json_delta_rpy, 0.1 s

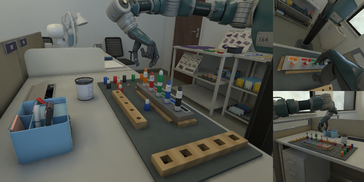R 548 -195 170, 1 1 -100, -87 49 -1, 38, tips 15 20 124, 24 73 126, 6 73 126, -10 40 66, -21 39 59. Base. Camera 840 393 304, -38 -85 -36, -92 40 3

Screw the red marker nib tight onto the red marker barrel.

{"arm": {"position": {"x": 5.4, "y": -6.7, "z": -3.7}, "rotation": {"roll": 0.2, "pitch": -0.3, "yaw": 10.0}}}
